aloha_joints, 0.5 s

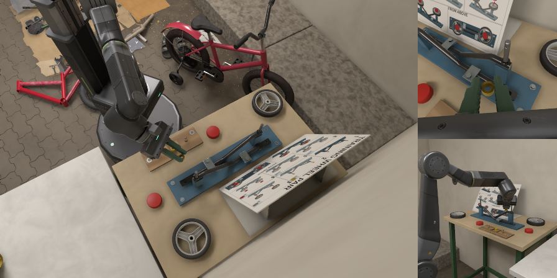R joints 47 19 74 45 56 117, 507 -355 145, 79 1 -61, 1 -100 -1, 18. Torso joints 242. Camera 688 -628 964, -13 40 -91, 93 36 3
[0.818, 0.326, 1.293, 0.784, 0.977, 2.046, 0.17, 0.242]

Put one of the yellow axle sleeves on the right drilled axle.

[0.760, 0.377, 1.141, 0.642, 0.928, 2.293, 0.14, 0.242]
